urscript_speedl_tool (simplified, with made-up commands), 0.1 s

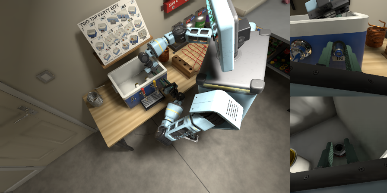R -36 920 675, 47 85 -25, 80 -29 52, 26. L -3 918 623, -55 1 84, 80 30 52, 29. Base. Camera 1079, -14 87 46, 99 16 0

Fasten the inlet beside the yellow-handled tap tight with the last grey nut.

right: speedl(in_tool([0.000, 0.000, 0.000, 0.00, 0.00, 0.00]), a=5)
right: rq_move(255)
left: speedl(in_tool([-0.004, 0.001, -0.004, -0.02, 0.03, -1.90]), a=5)
left: rq_move(189)
set_base([0.000, 0.000, 0.00])
